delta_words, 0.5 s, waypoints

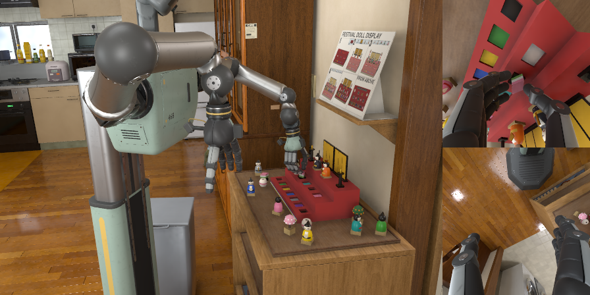R -14 358 901, 0 100 0, 36 0 93, 126, tips 0 -75 145, 23 74 147, 0 74 147, -23 74 147. L 313 601 1557, 19 98 -9, 81 -10 58, 24, tips 0 21 145, 23 -17 146, 0 -20 147, -23 -19 146. Base. Camera 727, -1 30 95, 100 4 0

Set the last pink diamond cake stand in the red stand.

R left 1 tipaway 0 L left 74 down 1 away 88 tipnear 2 ccw 22 tipleft 4 open 9t500505500i500492501m500495500r500493500 B500500500
